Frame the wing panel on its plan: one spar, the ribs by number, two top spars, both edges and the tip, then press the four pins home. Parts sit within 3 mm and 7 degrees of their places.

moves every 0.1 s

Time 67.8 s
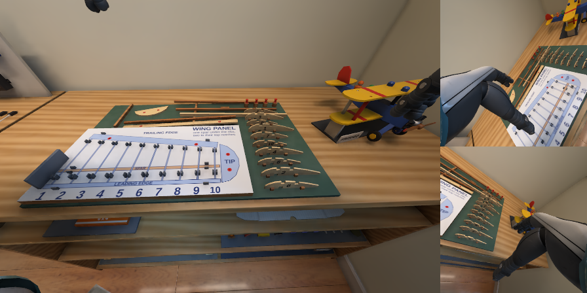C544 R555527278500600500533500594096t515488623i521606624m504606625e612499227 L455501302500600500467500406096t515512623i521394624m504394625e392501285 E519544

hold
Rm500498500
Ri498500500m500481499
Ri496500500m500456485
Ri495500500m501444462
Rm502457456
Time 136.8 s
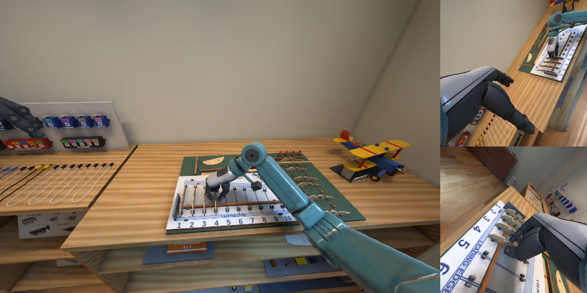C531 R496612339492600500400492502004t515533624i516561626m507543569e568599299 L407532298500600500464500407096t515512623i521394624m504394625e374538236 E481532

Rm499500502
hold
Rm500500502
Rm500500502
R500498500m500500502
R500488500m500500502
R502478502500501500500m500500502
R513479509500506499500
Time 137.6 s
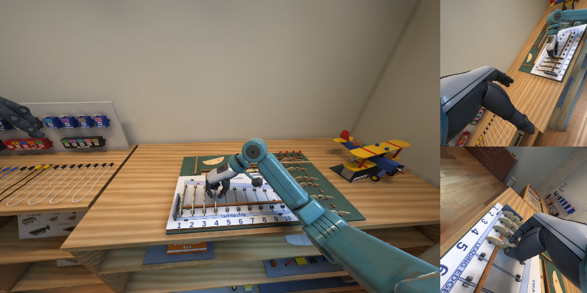C531 R496607340492600500400492502004t515533624i516561626m506543573e568598301 L407532298500600500464500407096t515512623i521394624m504394625e374538236 E481532

R526485517500512499500
R538491526500517499500
R545495531500521499500
R548497533500523499500
R548498533500523499500
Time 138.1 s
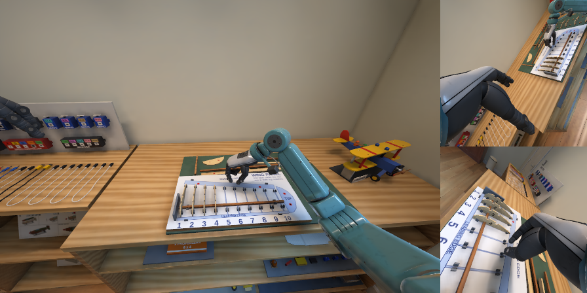C531 R516602353494600502406494534004t515533624i516561626m506543574e579594300 L407532298500600500464500407096t515512623i521394624m504394625e374538236 E481532

R548499533499522499500e518495496
R549500533499523499500e515495497
R549500533500523498500
R548500533500523498500
R548501534500523499500
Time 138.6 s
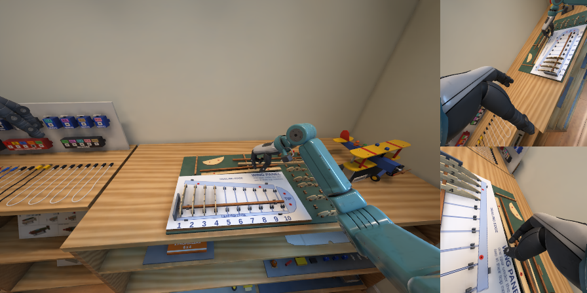C531 R542602371497600503428496570004t515533624i516561626m506543574e588590299 L407532298500600500464500407096t515512623i521394624m504394625e374538236 E481532

R548502534499523499500
R548502533499522499500
R548502533500522499500
R548503533500523499500
R548504534499523499500
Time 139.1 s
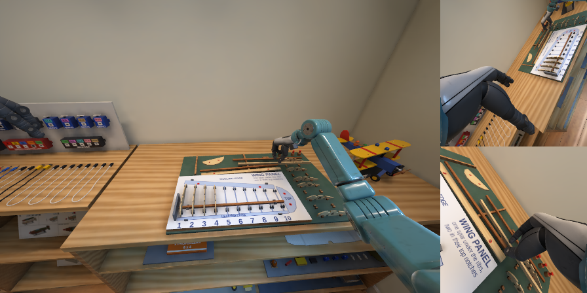C531 R568603389499600501463498593004t515533624i516561626m506543574e590584303 L407532298500600500464500407096t515512623i521394624m504394625e374538236 E481532

R547506533499522499500
R545507532500522499500
R538509527500518498500
R528513520500513499500
R514520511500507499500
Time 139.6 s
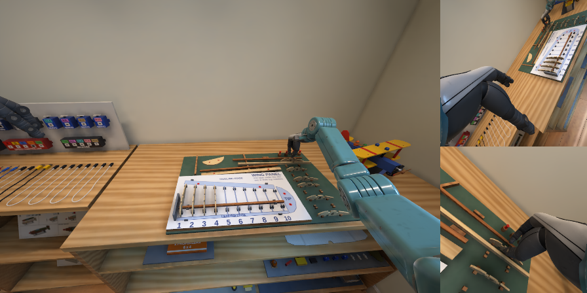C531 R590608404499600499497501600004t515533624i516561626m506543574e586573310 L407532298500600500464500407096t515512623i521394624m504394625e374538236 E481532

R504525505501503499500
R500518501
hold
hold
hold
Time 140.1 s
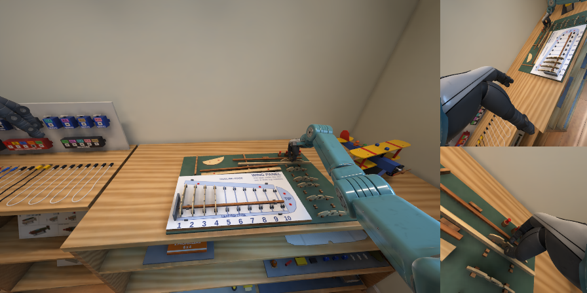C531 R591614405500600500500500600004t515533624i516561626m506543574e585574310 L407532298500600500464500407096t515512623i521394624m504394625e374538236 E481532

Rt500499500
hold
hold
R499501501t500504500i500494500
R500502502
Rt501505500i501494500
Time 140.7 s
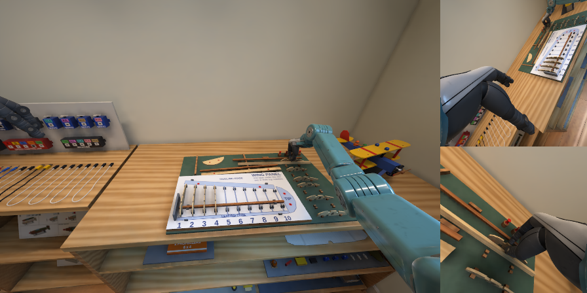C531 R591614406500600500500500600000t515537624i516556626m506543574e585574311 L407532298500600500464500407096t515512623i521394624m504394625e374538236 E481532

R500502501500499500500t500504500i501494499
Rt500503500
Rt500499500i500497499
Rt501503498i501494498m500500499
Rt501507497i502491496m500500497
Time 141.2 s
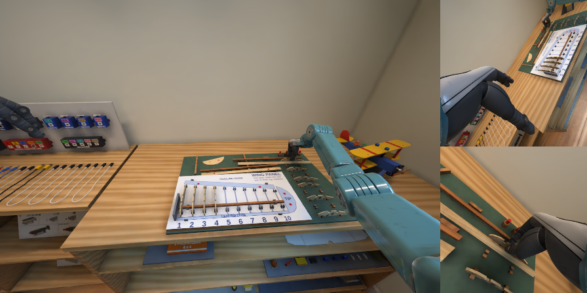C531 R591615406500600500499500600000t515539624i516553625m506543573e585574311 L407532298500600500464500407096t515512623i521394624m504394625e374538236 E481532

hold
Ri501492497m500500497
Rm500500497
R500498500m500500497
R500487500m500500497
